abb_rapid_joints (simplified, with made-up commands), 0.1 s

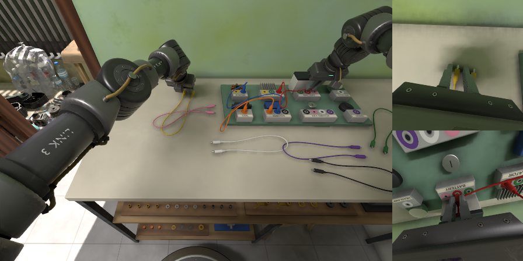R joints 97 30 -116 36 -61 18 103, 745 -466 78, 35 0 -94, 0 100 0, 11. L joints 88 -12 -133 21 -42 21 -48, 801 54 15, 48 -12 -87, -24 -97 0, 25. Torso joints 644. Base. Camera 126 1 536, 64 0 -77, 0 -100 0
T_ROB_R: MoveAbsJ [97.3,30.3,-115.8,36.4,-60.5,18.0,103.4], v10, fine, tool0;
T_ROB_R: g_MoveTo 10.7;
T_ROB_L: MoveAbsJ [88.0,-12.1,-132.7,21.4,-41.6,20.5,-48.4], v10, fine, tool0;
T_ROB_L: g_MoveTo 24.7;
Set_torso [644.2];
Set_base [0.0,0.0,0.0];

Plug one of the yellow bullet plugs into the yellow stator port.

T_ROB_R: MoveAbsJ [95.2,30.0,-115.7,35.1,-59.4,18.2,103.2], v100, fine, tool0;
T_ROB_R: g_MoveTo 0.0;
T_ROB_L: MoveAbsJ [85.6,-15.0,-140.7,14.7,-38.2,27.5,-44.8], v400, fine, tool0;
T_ROB_L: g_MoveTo 0.0;
